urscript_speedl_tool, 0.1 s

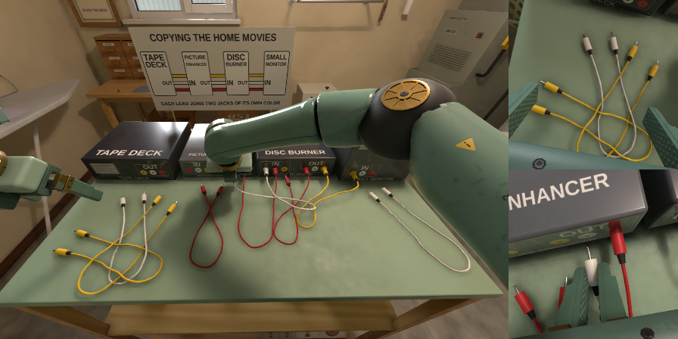R -62 405 428, 0 89 45, 100 -1 3, 11. L -366 283 248, 1 90 43, 100 -1 -1, 110. Base. Head 0 41. Camera 454, 0 66 75, 100 0 0

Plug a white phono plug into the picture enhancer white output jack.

speedl(in_tool([0.014, 0.000, 0.018, -0.04, 0.00, 0.07]), a=5) # right
rq_move(255) # right
speedl(in_tool([0.000, 0.000, 0.000, 0.00, 0.00, 0.00]), a=5) # left
rq_move(0) # left
set_base([0.000, 0.000, 0.00])
set_head([0.00, 0.00])
